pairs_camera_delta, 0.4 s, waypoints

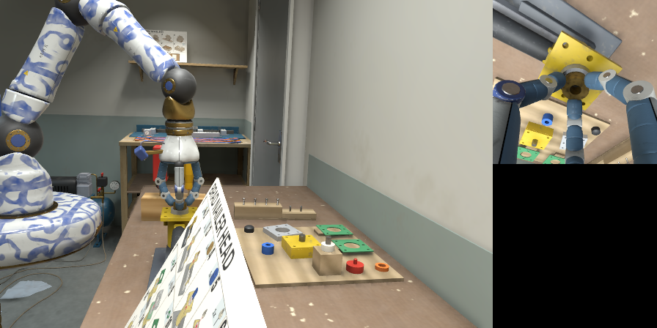R -149 82 897, -2 98 18, -15 -18 97, 24, tips 0 -20 147, 17 10 146, -18 10 147. Base. Camera 400, 3 -98 -18

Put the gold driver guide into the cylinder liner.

position x=+0 y=+3 z=+1 grip=-15 thumb thumb_x=+0 thumb_y=+4 thumb_z=-1 index index_x=-6 index_y=-4 index_z=-2 middle middle_x=+7 middle_y=-4 middle_z=-3 | base forward=+0 left=+0 turn_left=+0.0
